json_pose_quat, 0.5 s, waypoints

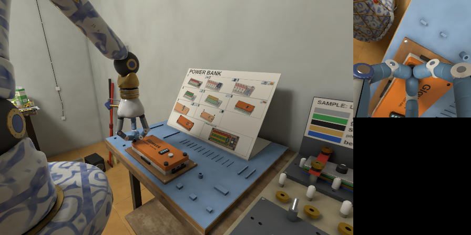R 345 191 915, 0 0 -100, 98 17 0, 5, tips 0 -9 133, 9 5 133, -10 5 133. Base. Camera 197 -349 1184, 48 81 -33, 86 -51 -1
{"arm": {"position": [0.345, 0.191, 0.915], "rotation": [0.000, 0.643, 0.766, 0.001], "gripper": 0.005, "thumb": [0.000, -0.009, 0.133], "index": [0.009, 0.005, 0.133], "middle": [-0.010, 0.005, 0.133]}, "base": [0.000, 0.000, 0.000]}

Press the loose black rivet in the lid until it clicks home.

{"arm": {"position": [0.345, 0.191, 0.905], "gripper": 0.000, "thumb": [0.000, -0.001, 0.130], "index": [-0.001, 0.000, 0.128], "middle": [-0.002, 0.001, 0.129]}}
